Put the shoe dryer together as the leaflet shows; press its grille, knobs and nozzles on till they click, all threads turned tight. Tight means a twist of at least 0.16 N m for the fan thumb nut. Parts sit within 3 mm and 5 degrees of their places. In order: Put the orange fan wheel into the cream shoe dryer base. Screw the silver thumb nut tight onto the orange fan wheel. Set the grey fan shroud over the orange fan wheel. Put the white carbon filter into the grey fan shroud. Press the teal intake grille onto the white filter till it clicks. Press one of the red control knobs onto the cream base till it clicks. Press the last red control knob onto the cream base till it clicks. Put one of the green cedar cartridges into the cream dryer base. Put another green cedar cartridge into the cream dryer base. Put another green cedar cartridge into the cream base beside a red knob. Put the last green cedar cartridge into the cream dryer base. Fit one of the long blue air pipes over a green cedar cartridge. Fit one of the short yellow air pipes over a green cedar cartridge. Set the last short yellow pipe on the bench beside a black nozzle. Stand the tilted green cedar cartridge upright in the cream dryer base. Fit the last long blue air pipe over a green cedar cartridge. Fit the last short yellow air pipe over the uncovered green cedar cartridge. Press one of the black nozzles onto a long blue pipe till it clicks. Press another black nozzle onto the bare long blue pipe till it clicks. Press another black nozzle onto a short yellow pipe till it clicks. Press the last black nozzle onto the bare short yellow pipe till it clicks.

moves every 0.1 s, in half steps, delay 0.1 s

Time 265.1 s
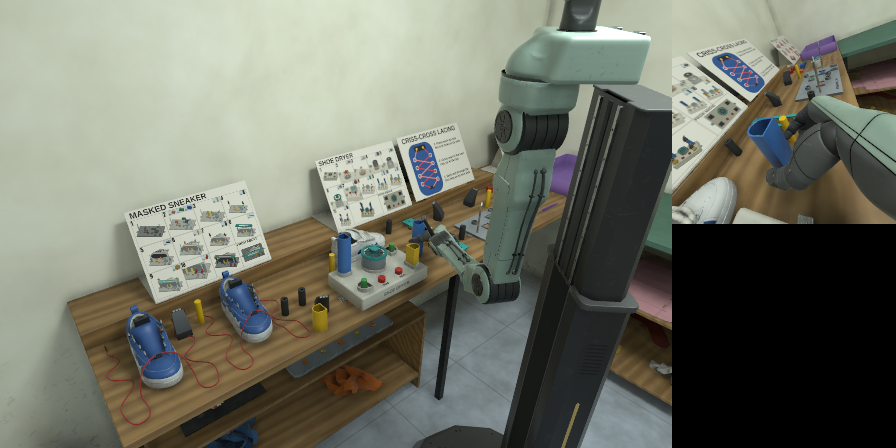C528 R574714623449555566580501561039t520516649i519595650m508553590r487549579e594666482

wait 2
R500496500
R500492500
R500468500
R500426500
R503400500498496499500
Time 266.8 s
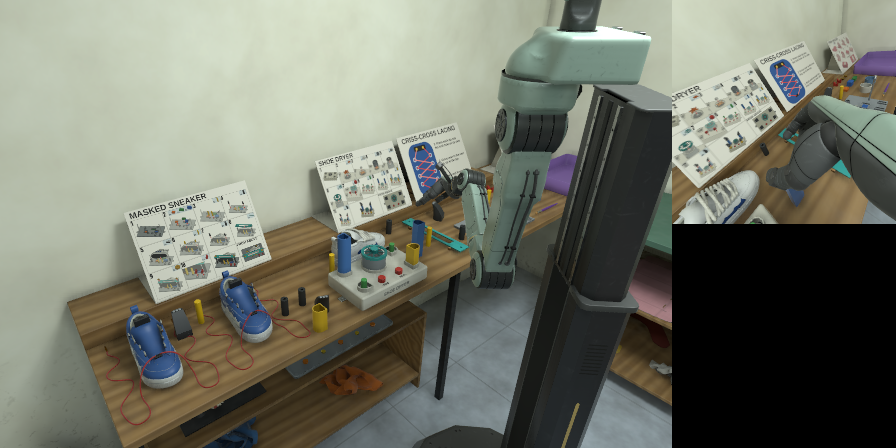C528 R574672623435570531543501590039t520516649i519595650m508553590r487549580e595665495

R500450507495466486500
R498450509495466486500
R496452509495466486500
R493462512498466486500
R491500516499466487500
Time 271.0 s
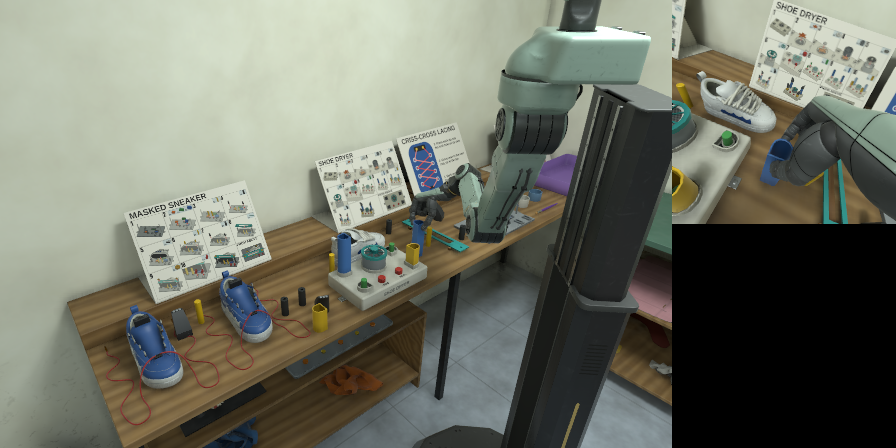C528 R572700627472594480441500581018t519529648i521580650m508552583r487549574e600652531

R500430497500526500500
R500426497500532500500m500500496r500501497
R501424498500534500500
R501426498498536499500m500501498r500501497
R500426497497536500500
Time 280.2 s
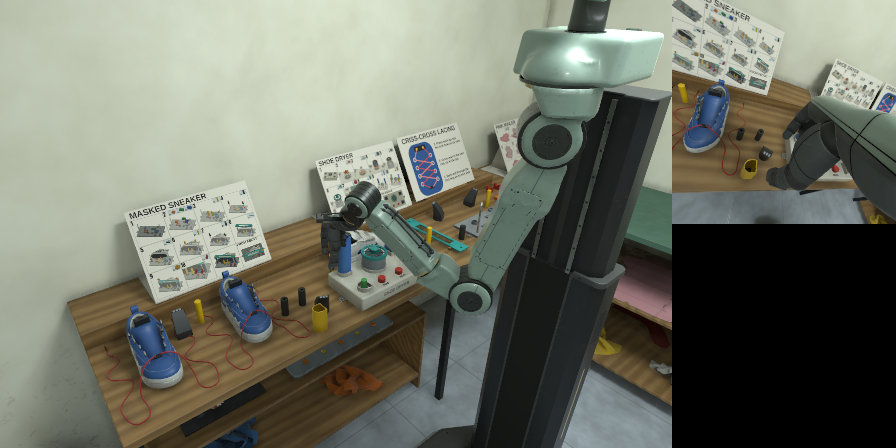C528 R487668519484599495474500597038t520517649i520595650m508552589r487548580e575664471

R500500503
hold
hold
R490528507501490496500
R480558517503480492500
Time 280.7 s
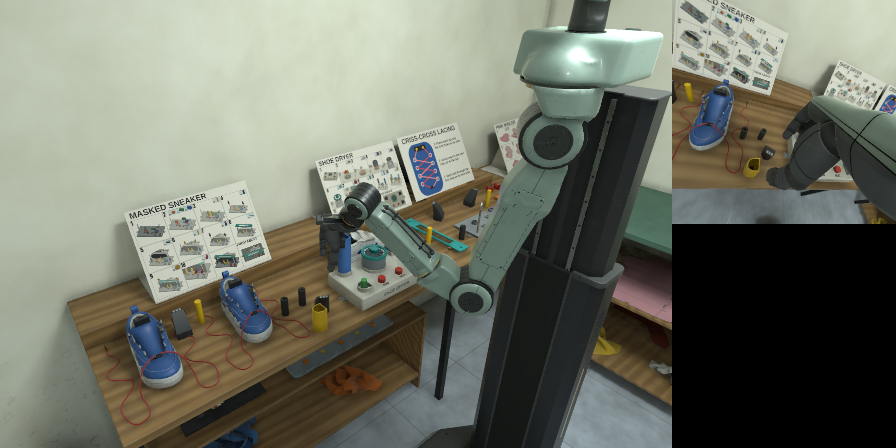C528 R487669517484599495473500596038t520517649i520595650m508552589r487548580e575664471

R476580519504474491500
R478592516505472489500
R483600513508470489500
R486598509508470489500
R491582506506476492500
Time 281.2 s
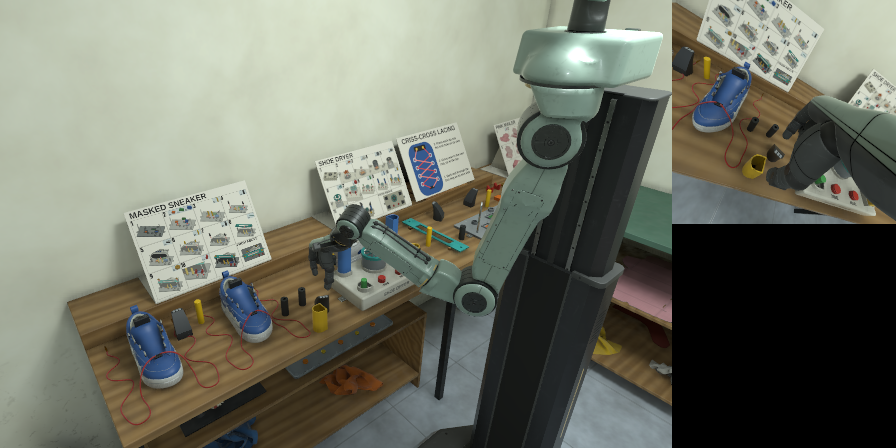C528 R482691522495600497450501587038t520517649i520595650m508552589r487548580e579664471

R494562501505482496500
R498540499
R501524498
R501512498
R500504500
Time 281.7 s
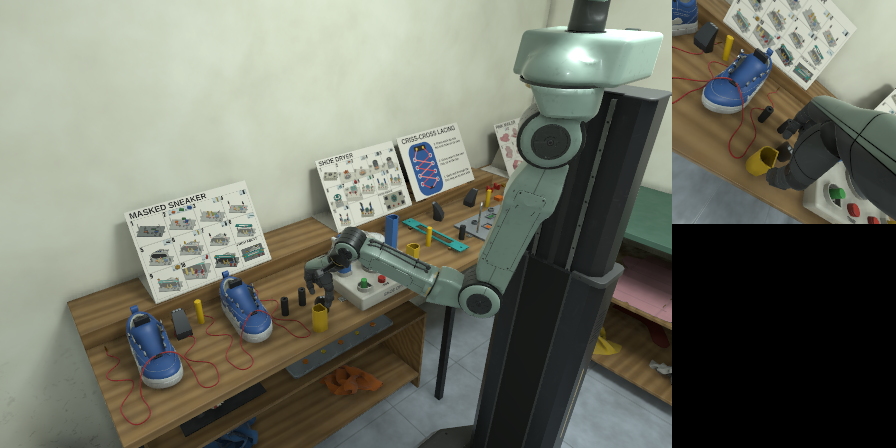C528 R481706523500600500439500579038t520517649i520595650m508552589r487548580e581665470

R500502500
R500502500500498500500
hold
hold
R500524500t500502500i500498500
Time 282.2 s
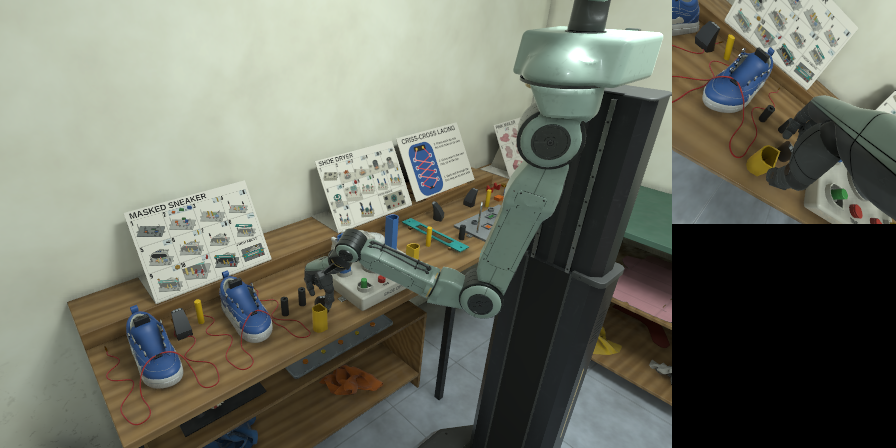C528 R481707523500600500438500579038t520517649i520595650m508552589r487548580e581665470

R500546500t500505500i500495500
R501548498
R500536497t500504500i500495500
R500524500t500504500i500495500
R500514500t500504500i500495500
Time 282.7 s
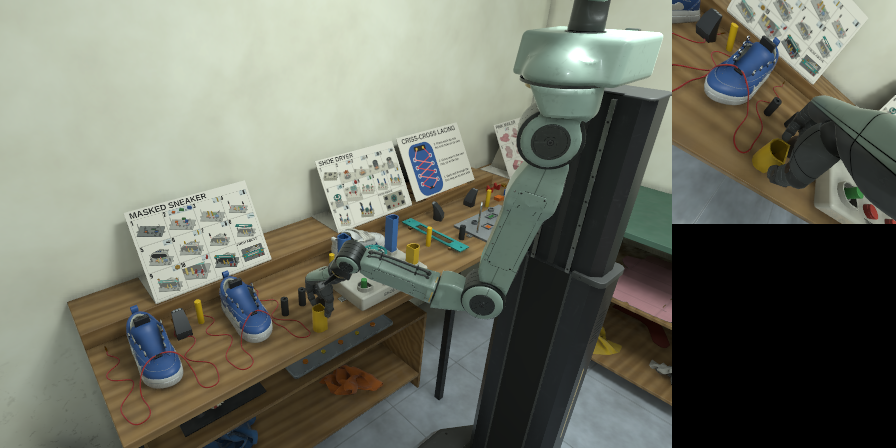C528 R481716523500600500438500579031t520521649i520590650m508552589r487548580e583665470

Rt500504500i500495500
Rt500504500i500495500
Rt500504500i500495500
Rt499505500i500495500
Rt500501500i500499500
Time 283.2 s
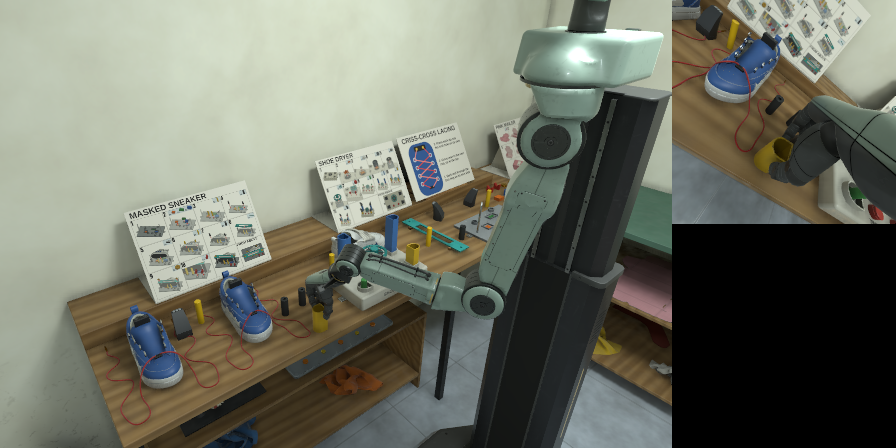C528 R481718523500600500438500579022t520527649i520583650m508552589r487548580e583665470

Rt500507498i501492498m500500499r500500499
Rt501514496i502485496m500500496r500500496
Rt502520495i503481495
Rm500500496r500500496
Ri503481495m500500496r500500497
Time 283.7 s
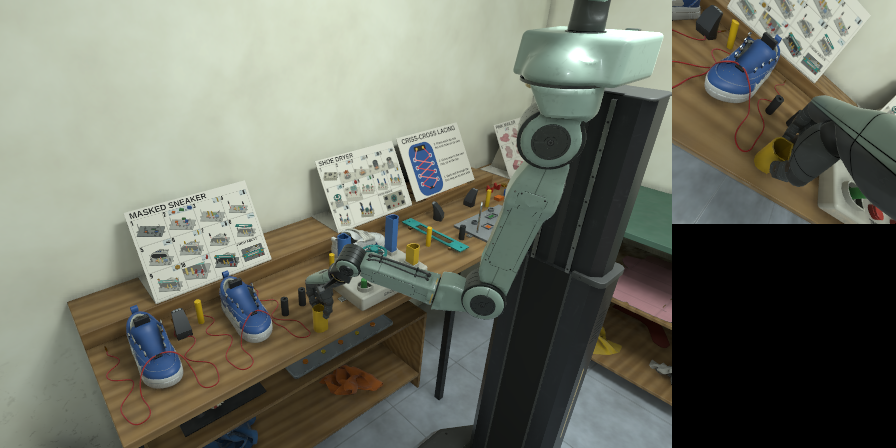C528 R481718523500600500438500579019t519529648i520581650m508553586r487549577e583665470

R500494500m500500496r500500497
R500468500m500500496r500500497
R500436500m500500496r500501497
R502412501
R506402505m500500497r500501497
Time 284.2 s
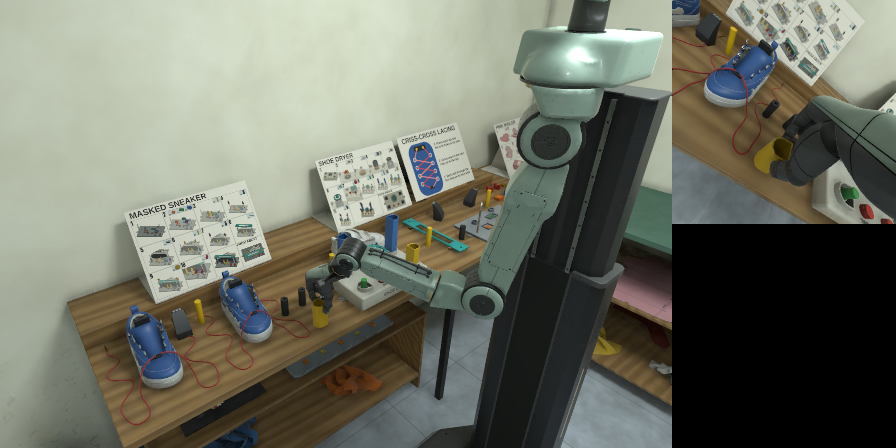C528 R481711523500600500438500579019t519529648i521581650m508553580r487549572e582665470

R522404521
R542420538500502500500m500501498r500501497
R561450555
R576478566
R582492570500502497500
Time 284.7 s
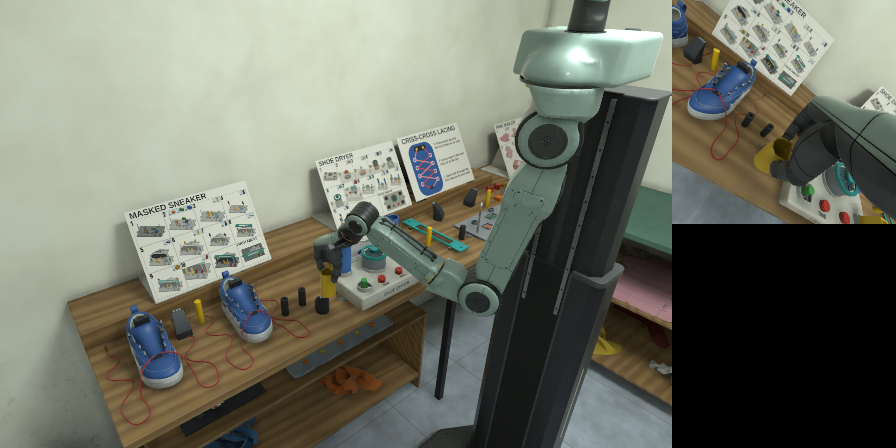C528 R489689530499600500439499579019t520529648i520581650m508554577r487550568e582665472

R580498571
R580502571
R576504568
R563510553
R544518538501502498500
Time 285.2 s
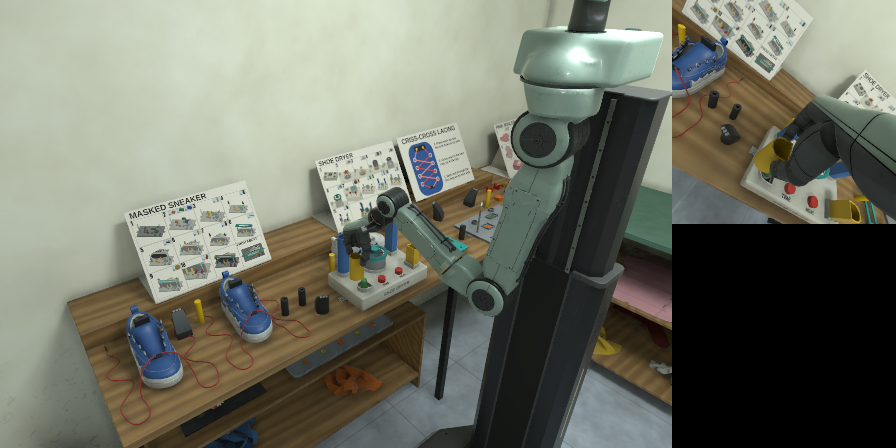C528 R511688550500600500439500580020t519529648i520581650m508554576r487551568e589666473

R523520519
R506518505
R500510500
R500504500
R500502500
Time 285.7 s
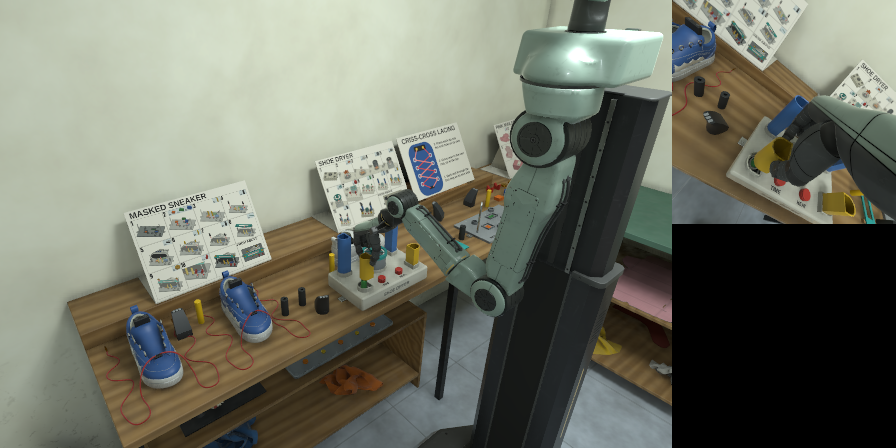C528 R518692555500600500440500580020t519529648i520581650m508554576r487551568e591666472

hold
hold
R498516499500502503500
R497532500
R497530500
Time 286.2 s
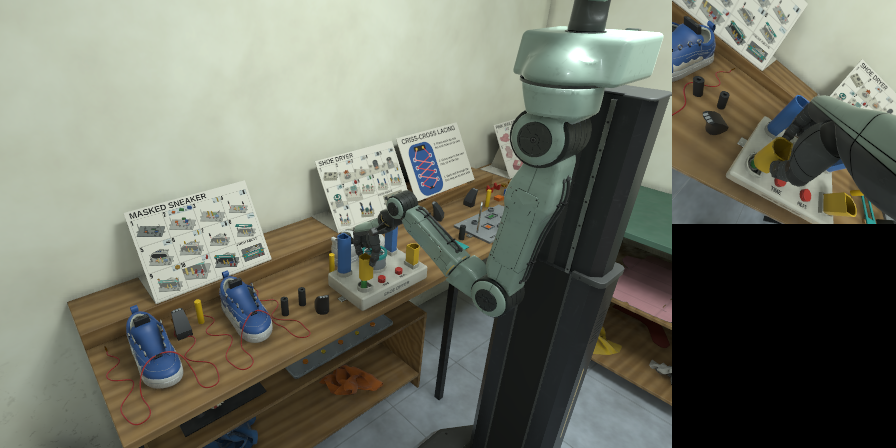C528 R517694555499600500441499580020t519529648i520581650m508554576r487551568e592666471

R498520499502500501500t503519496i502482495m500500499r500501500
R501518498
R500518500
R500518500
R500518500
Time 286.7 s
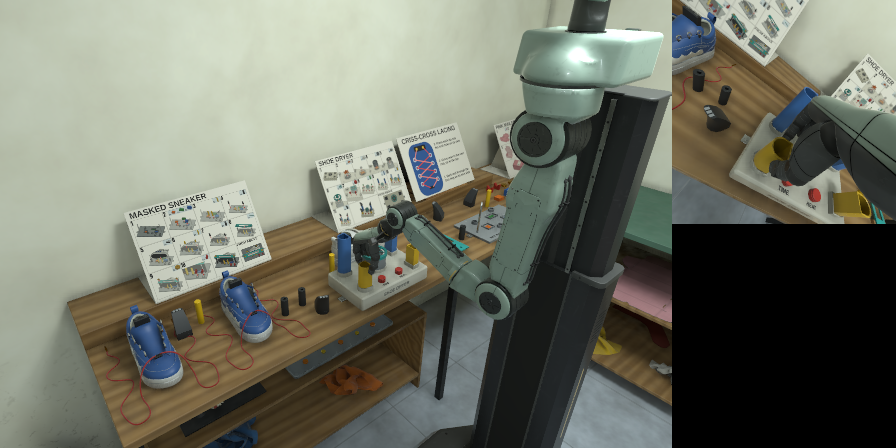C528 R517701555499600501441499581019t520529649i520581650m508554576r487551568e593666470

R500516500
R500512500
R500506500
hold
hold
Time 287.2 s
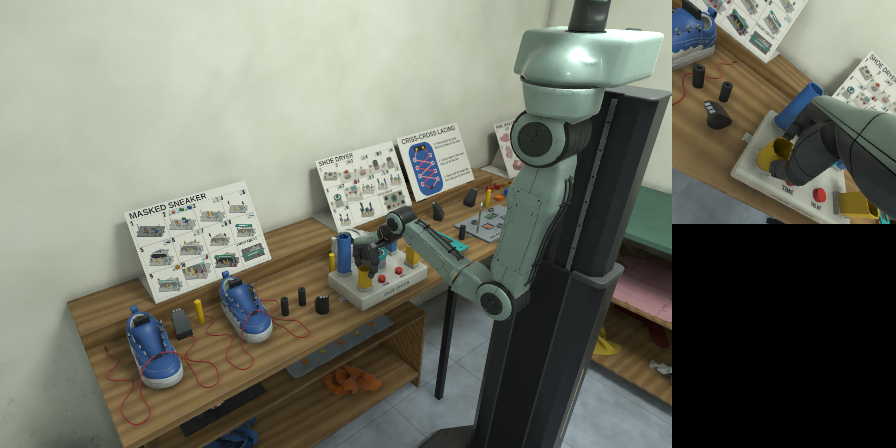C528 R517704555499600501441498581019t520529649i520581650m508554576r487552568e594666469

Rt501510498i501491498
R500500500t501500500i500499500
Rt500499500i500501500
hold
Rt500499500i500501500
R501498498
R501494498t500495500i500505500m500500501r500500501
R500486500t500492500i500510500m500499506r500498505
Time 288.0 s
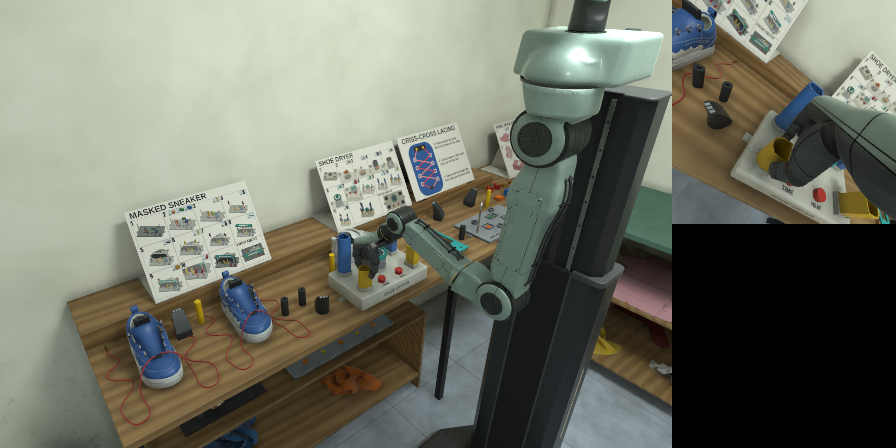C528 R517704555499600501441499581023t520526649i520583650m508554576r487552568e594666469

R500464500500498500500t499490500i499511500m500498509r500499506
R497440500501494498500t499490500i499511500m500498509r500499506
R491430498504482495500i500508500m499500507r500499506
R485434494505470494500t500496500m499501505r500499505
R473442490506466492500r500499504
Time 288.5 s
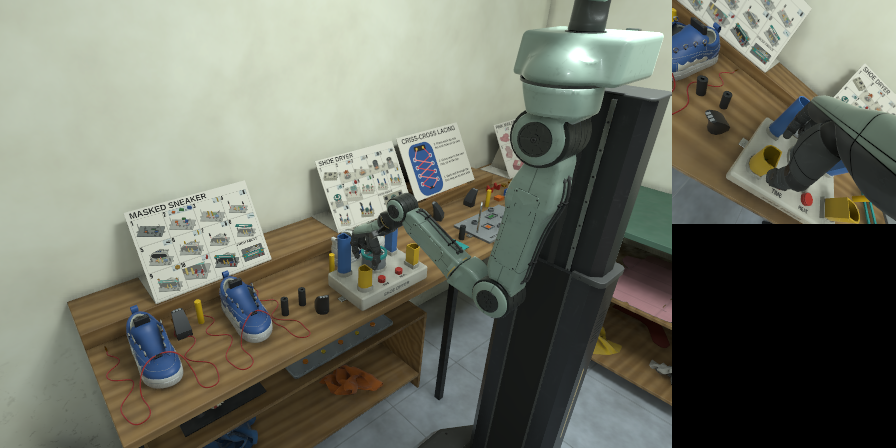C528 R516692555500600503435498576042t519514649i519598650m508551586r487550575e591666472

R459450485506466492500
R445466480508466493500
R438482479508466493500r500500501
R435492477509466494500
R435498477508466496500
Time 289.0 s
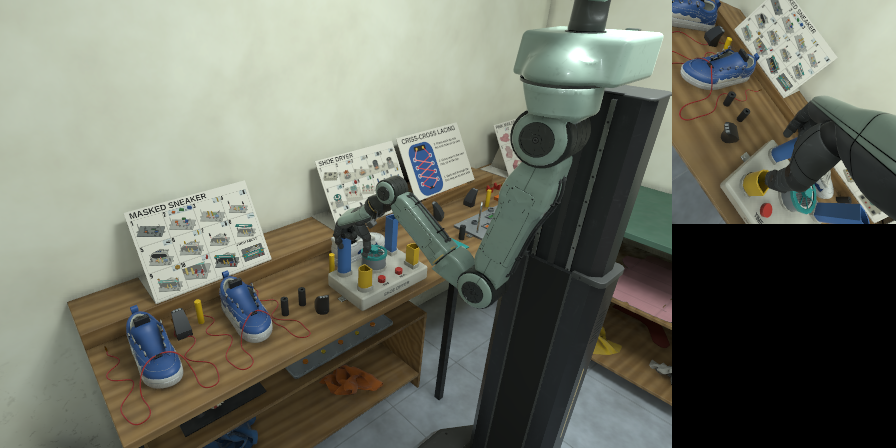C528 R505681551505599511414499551045t520512649i520600650m507553589r487549579e583664479

R436504475508466496500
R438510477510466497500
R444524479510466500500
R454540481510466500500
R468554486510466500500
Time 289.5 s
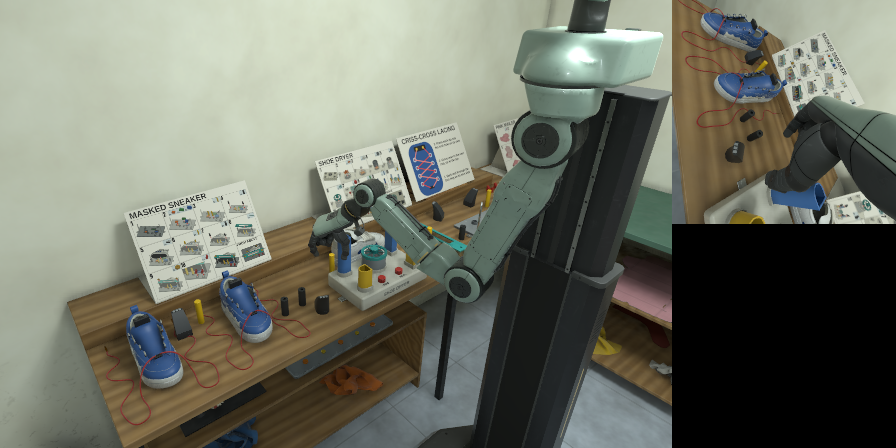C528 R487684545504598522402500520045t520512649i520600650m507553589r487549580e576662482

R482562491510466500500
R494568495509466502500
R501568496510468503500
R504558498508474503500
R504546501506480502500
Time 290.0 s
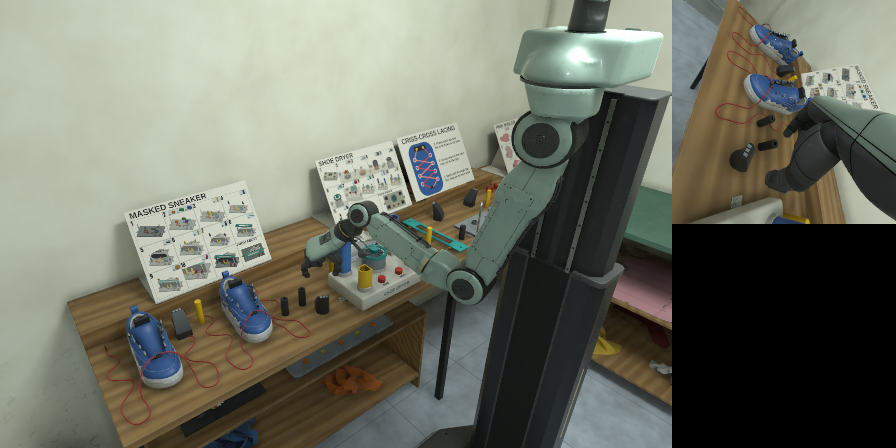C528 R481700543496595531401500488045t520512649i520600650m507553589r487549580e578663480

R502534501
R500522500
R501512498
R501504498500498500500
hold
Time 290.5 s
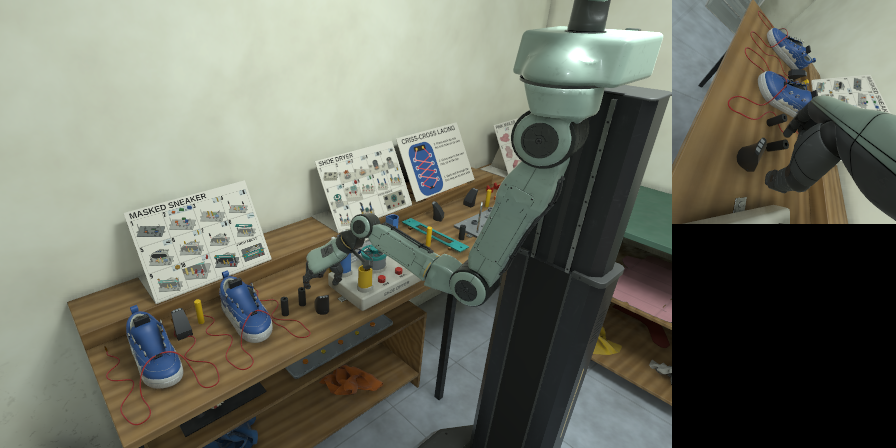C528 R482709543493594534402500479045t520512649i520600650m507553589r487549580e579663480

R502500501
hold
R500500500
hold
hold
R500522500t500504500i500497500
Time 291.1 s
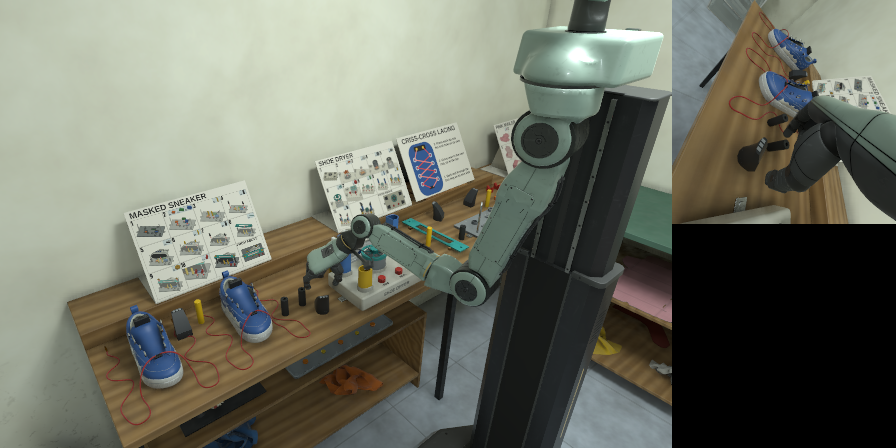C528 R482709543493594533402500478045t520512649i520600650m507553589r487549580e579663480

R500544500t500505500i500495500
R500548500t500505500
R499542502t500504500i500495500
R500536500t500504500i500495500
R500530500500502503500t500504500i500495500
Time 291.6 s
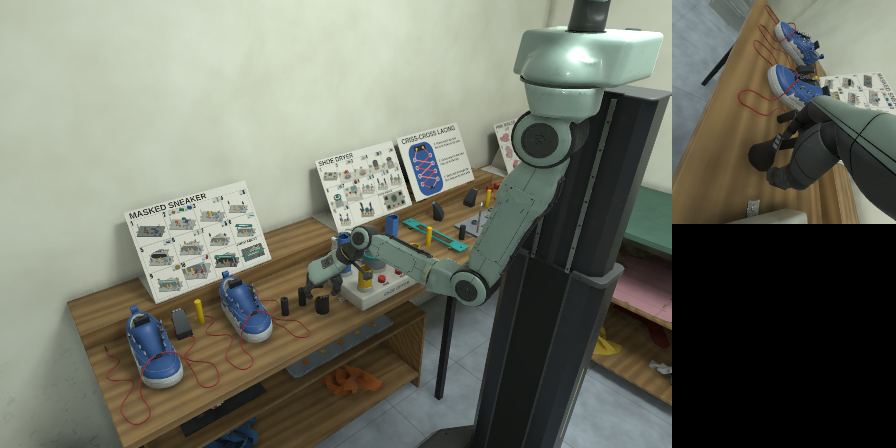C528 R481720543493594533402500478036t520518649i520594650m507553589r487549580e580663480

R501522498t500504500i500495500
R501512498500500500500t500504500i500494500
R500504500t500504500i500495500
Rt500504500i500494500m500500501
Rt500504500i500494500
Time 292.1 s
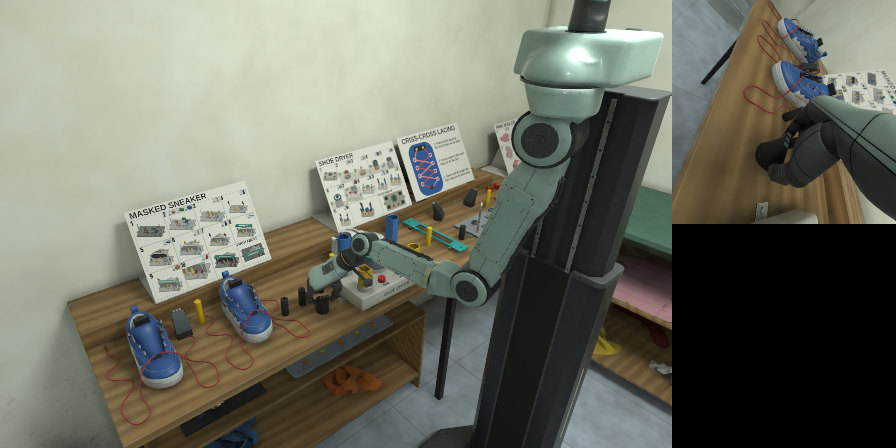C528 R482724543493594533402500479027t519524649i520587650m508552589r487549580e580664479

Rt500504500i500494500
Rt500506499i500493499
R500500500t502521495i503479494m500500497r500500497
Rt503534490i506467488m500500496r500500496
Rt503537488i506464486
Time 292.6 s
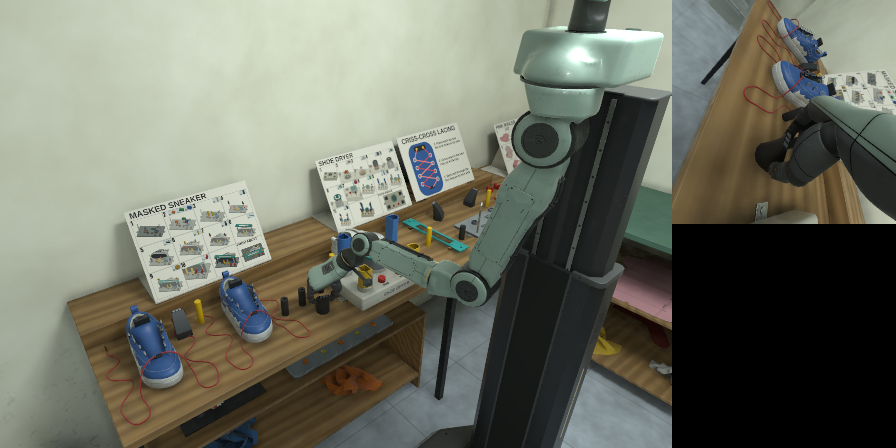C528 R482724543492594533402500479022t520526649i520583650m508552588r487549578e580664479

Rt504539487i506463486m500500496r500500497
Rm500500496r500500497
R500494500r500500497
R500468500500508500500m500500496r500501497
R500438500500516500500t504538487m500500496r500501497
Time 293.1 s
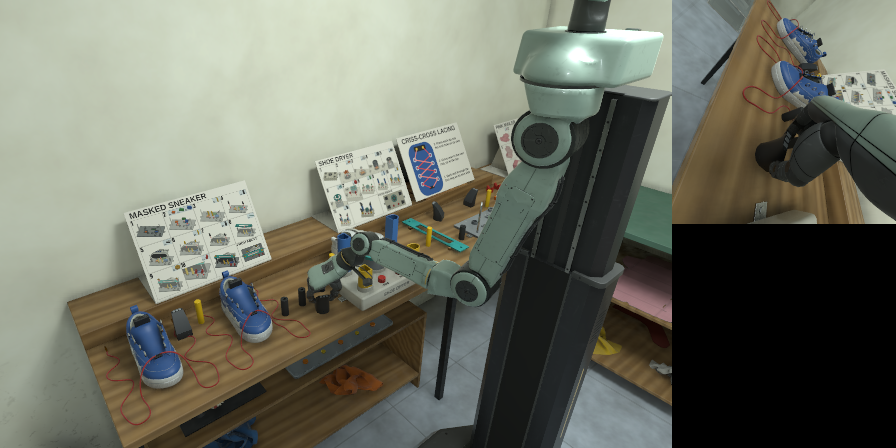C528 R482722543493594533402500480021t519527649i520582650m508552582r487549573e580664479

R498414499500524500500
R498402499500532500500m500500497r500501497
R498400499500536500500
R497400500500538500500m500501498r500501497
R497398500500538497500
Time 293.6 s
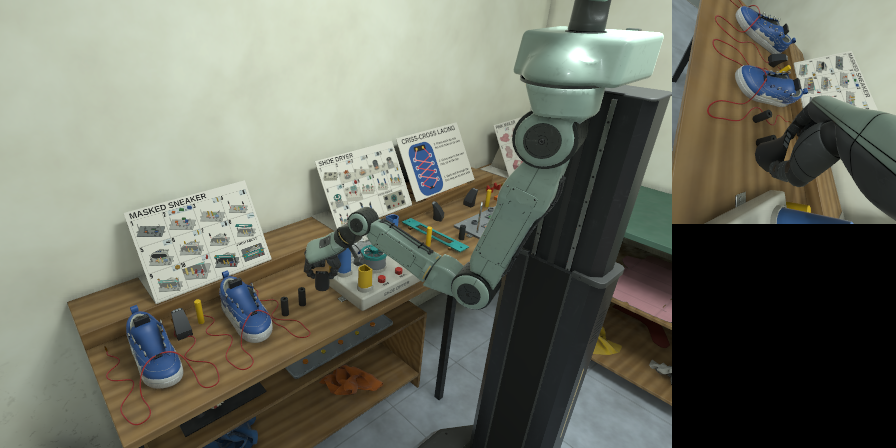C528 R482697543501594534400499507021t519527649i520582650m508552577r487551569e580664477

R496398502500536497500
R498400503500536500500
R503402510500538500500
R515412533500538497500
R526430556500536497500
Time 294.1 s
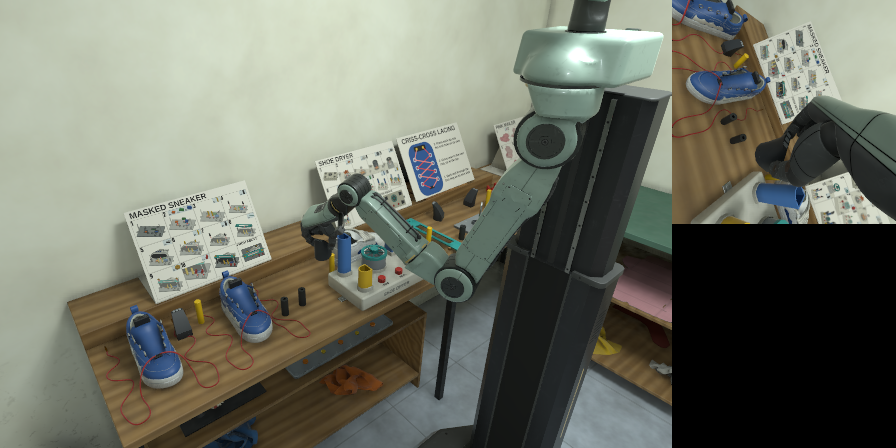C528 R482672544512594532408498539021t519527649i520582650m508553576r487551567e569661481

R537458574500536497500
R544480585500538497500
R548494590500538500500
R545504588501534498500
R537512572501528498500
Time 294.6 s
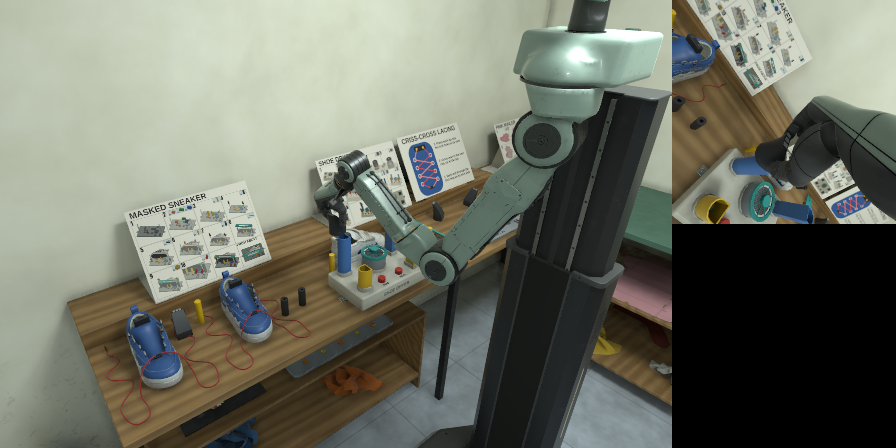C528 R494662567523594523430500571021t519527649i520582650m508553576r487551567e562656491

R525518551501522498500
R513518527503512500500
R504516508
R501512498
hold
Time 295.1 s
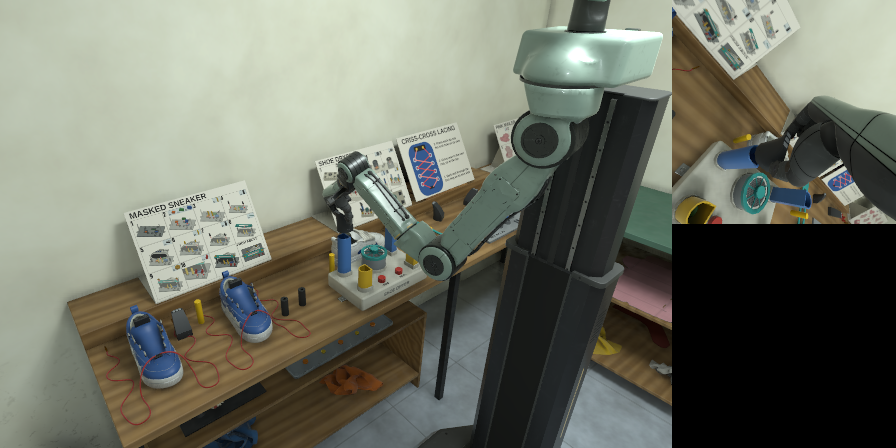C528 R499667576527594520440500580021t519527649i520582650m508553576r487551567e562655495

R500502500
hold
hold
hold
R497518500500502500500
R496532502500504500500
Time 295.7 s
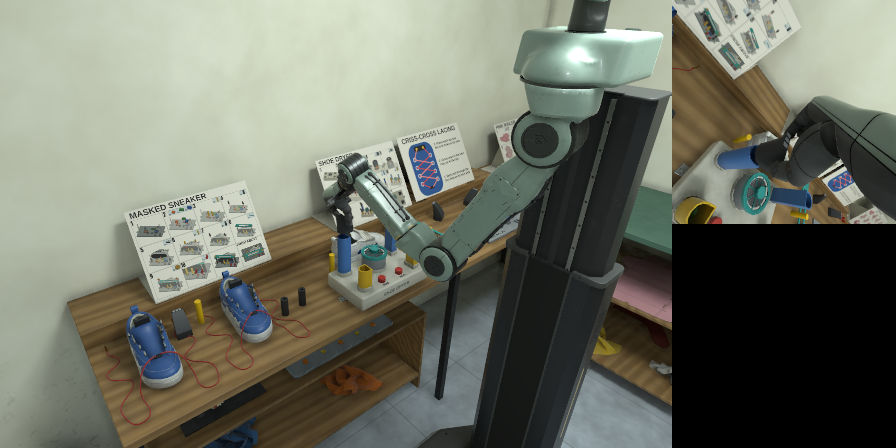C528 R499667576527594521440500580021t519527649i520582650m508553576r487551567e562655494

R498524503
R499508502
R501508498
R501516498
R500524500
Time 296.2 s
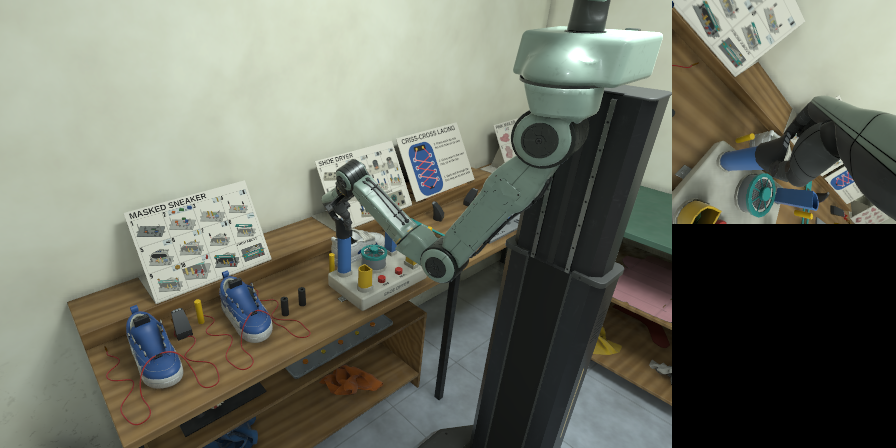C528 R499672576527594520441500581021t519527649i520582650m508553576r487551567e563656493

R500530500
R500534500
R502536501
R502530501
R503528500
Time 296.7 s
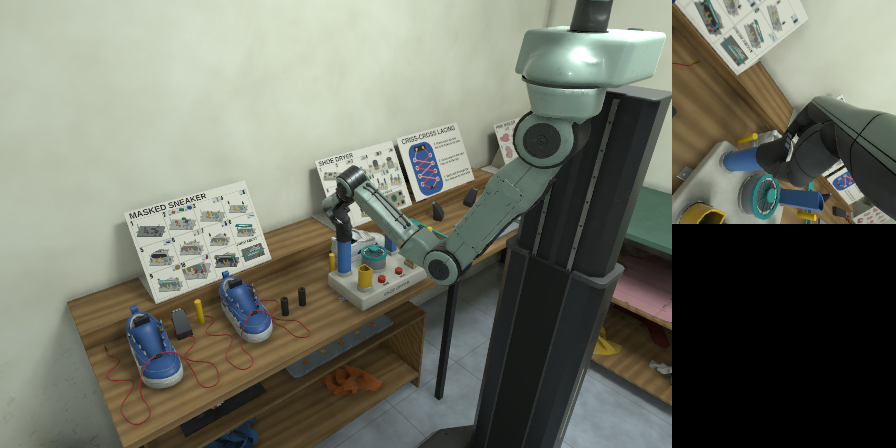C528 R498676576527594521441498581021t517527648i520582650m508553576r487551567e564656492

R502516501496500499500
R502506501
R502504501
R502502501
hold
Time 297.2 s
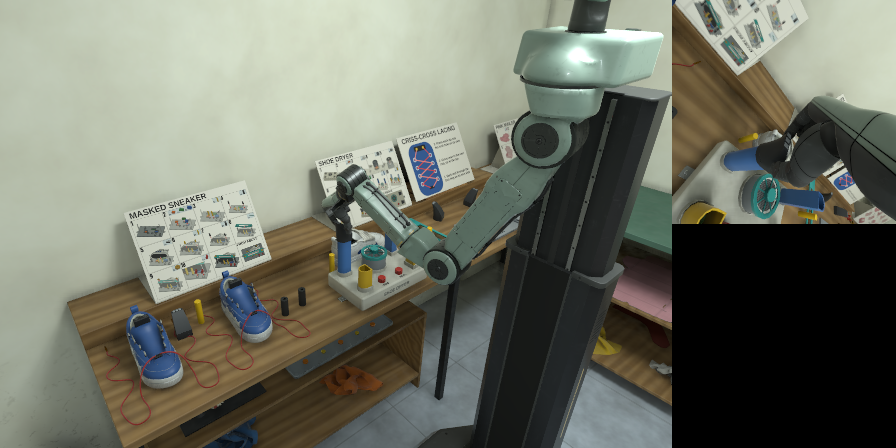C528 R498676576527594520441499581021t518527648i520582650m508553576r487551567e564656492

hold
hold
R500502500t503529492i505471491r500501500
R500500500t501510498i501490498r500501500
Rt500499500i499500500r500499500
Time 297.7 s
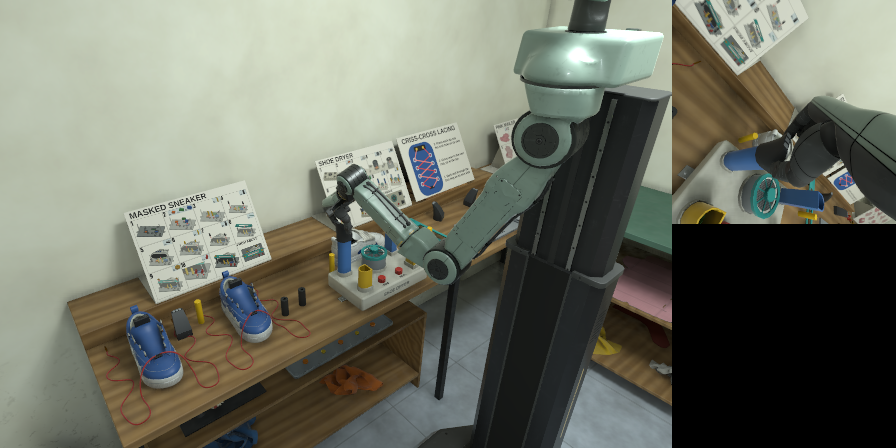C528 R499676576527594520441499581022t518527648i521582650m508553576r487551567e564656492

Ri499501500r500499500
hold
R500498500t501500500i500501500
R500494500t500498500i500502500
R500486500t501495500i500506500m500499504r500499504
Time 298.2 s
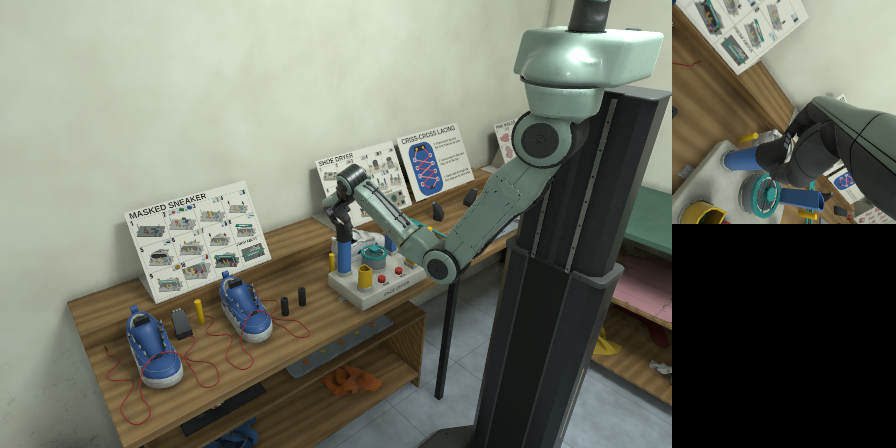C528 R499676576527594520441500581025t518525649i520585650m508553576r487551567e564656493

R500460500t501492500i500509500m500500507r500499506
R504438505t501491500i500510500m500500507r500497508
R514438528t500492500i499510500m500500507r500499507
R526448556t500495500m500499506r500499506
R538470580498502499500m500500505
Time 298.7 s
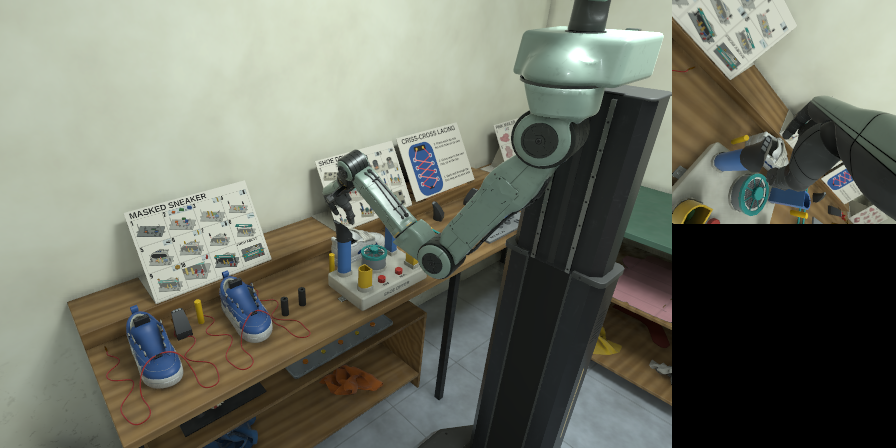C528 R500664579527594520441500581041t519515649i520597650m508553584r487548576e561653497

R545490595m500500503r500500502
R545498598501502498500
R543498596503502500500
R545500595
R546500596
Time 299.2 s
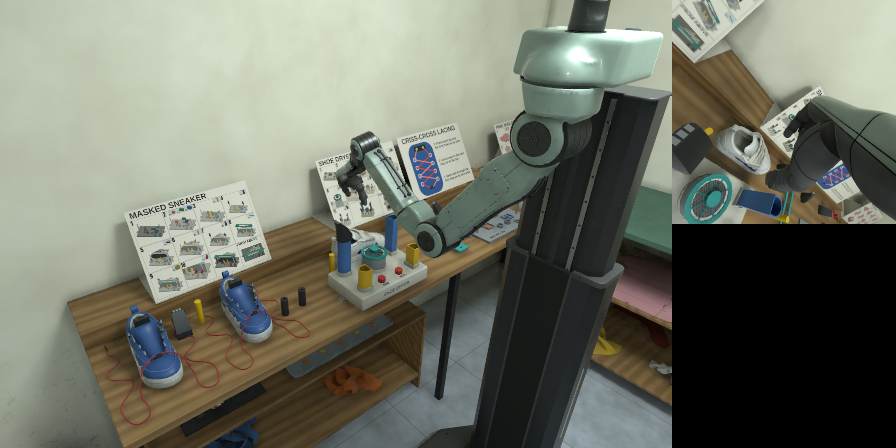C528 R511660604528594519443501582045t519512649i519600650m508552589r487548579e562647512

R547500599
R545500595502502501500
R538500580
R528500560
R514500532
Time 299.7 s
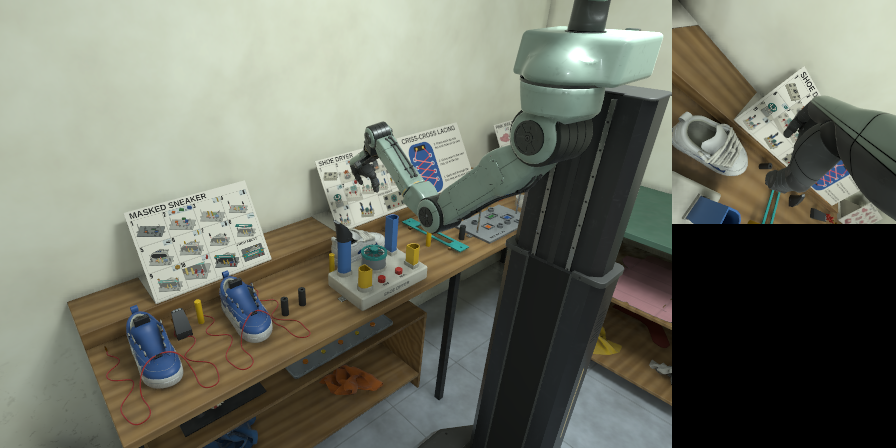C528 R523660628528594518444501583045t519512649i519600650m508552589r487548579e565638527

R504500508
hold
hold
hold
hold
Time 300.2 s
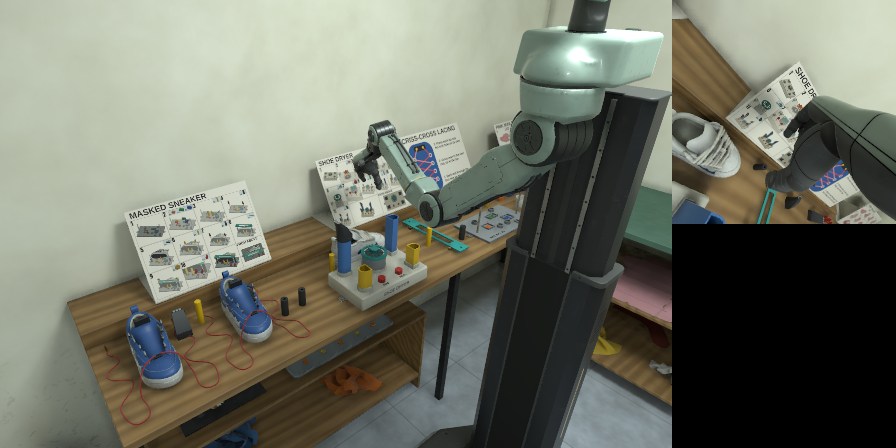C528 R526660634528594519443500582045t519512649i519600650m508552589r487548579e566636529

R502500501 B499500501
B495500501
B488500500
R502500501 B482500500
B477500500
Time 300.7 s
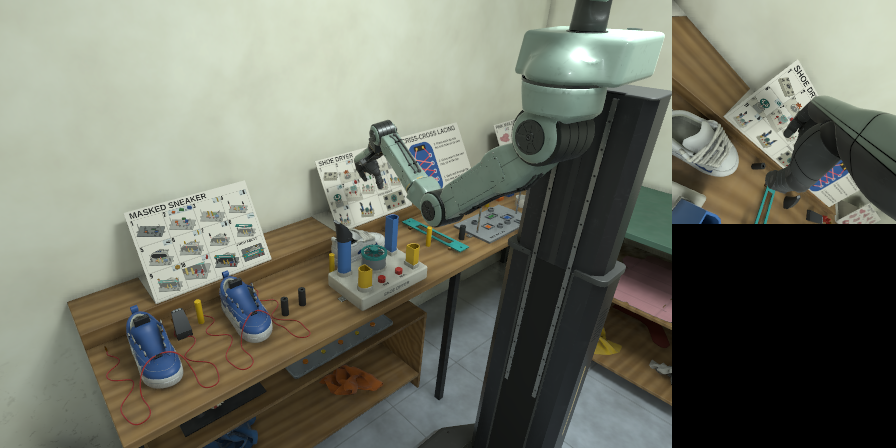C528 R527660635528594519443500582045t519512649i519600650m508552589r487548579e568636530

B471500500
B466500500
B461500500
B456500500
B452500500
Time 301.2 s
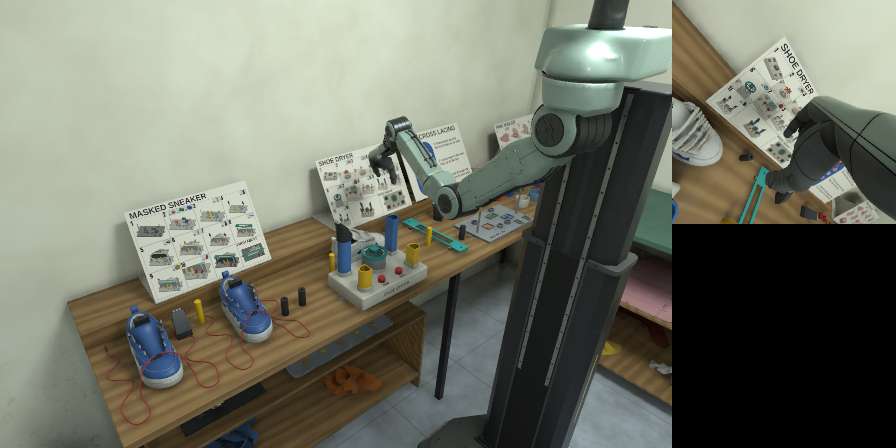C528 R543660647528594519443500582045t519512649i519600650m508552589r487548579e581636541

B448500500
B445500500
B443500500
B440500500
B438500500
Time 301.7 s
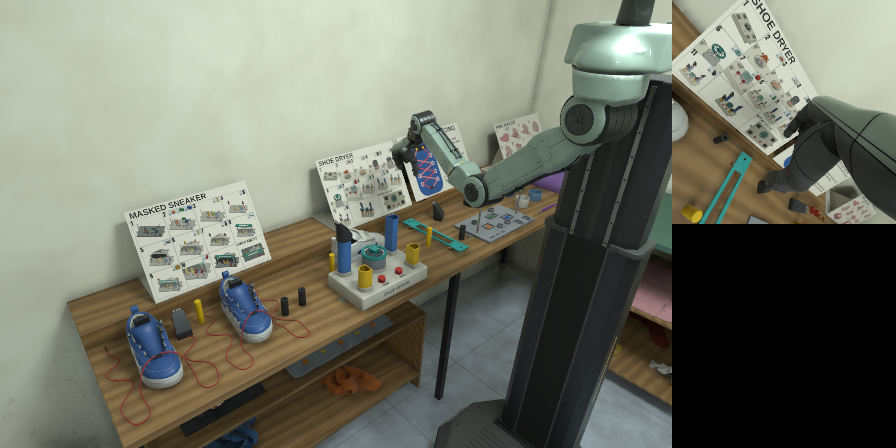C528 R564660664528594519443500582045t519512649i519600650m508552589r487548579e605636559

B437500500
B436500500
B436500500
B437500500
B438500500
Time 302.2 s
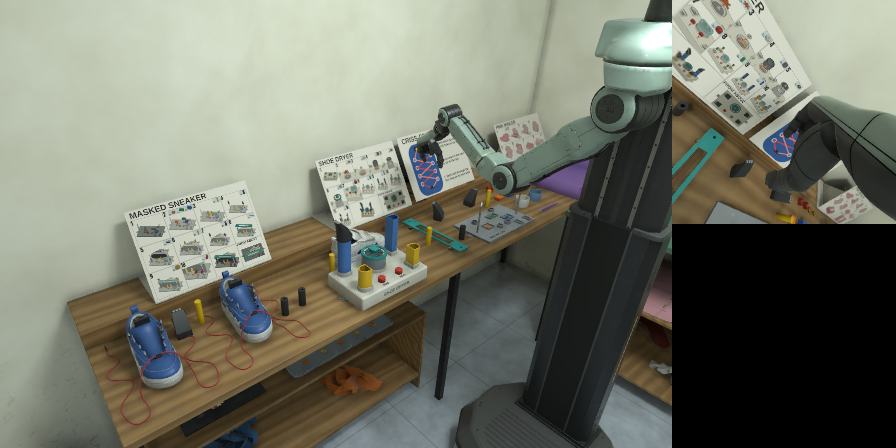C528 R595660687528594519443500582045t519512649i519600650m508552589r487548579e633636580

B439500500
B442500500
B445500500
B448500500
B452500500
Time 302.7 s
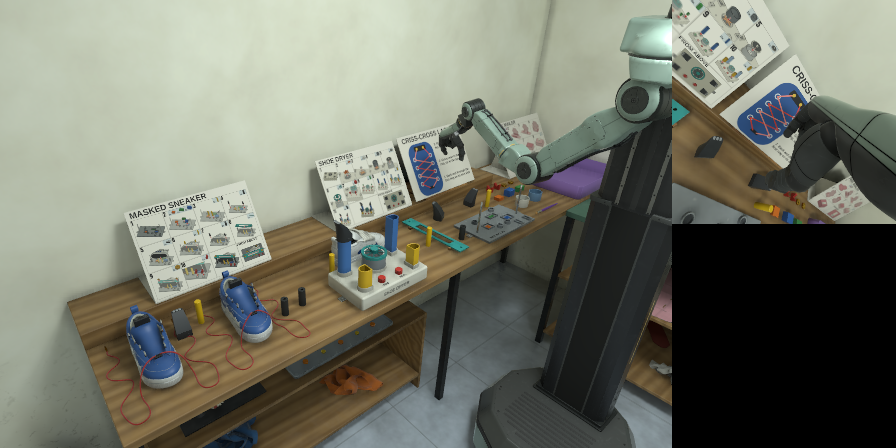C528 R621660707528594519443500582045t519512649i519600650m508552589r487548579e659636601

B456500500
B460500500
B465500500
B470500500
B476500500
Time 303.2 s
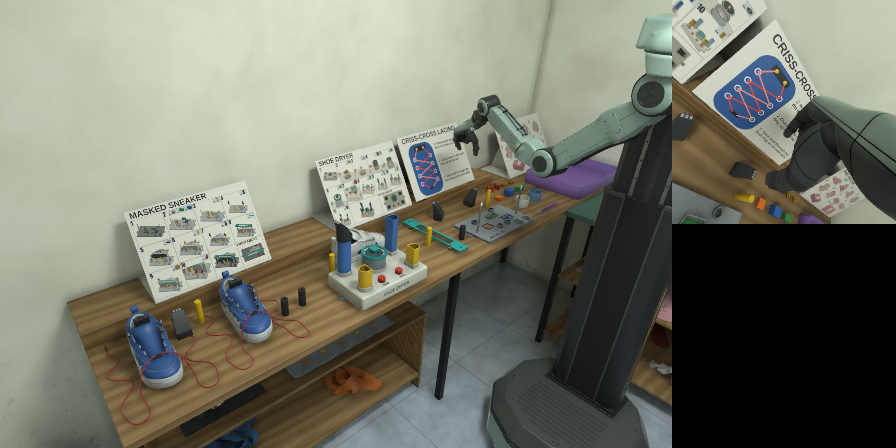C528 R639660721528594519443500582045t519512649i519600650m508552589r487548579e678636615

B482500500
B487500500
B493500500
hold
hold
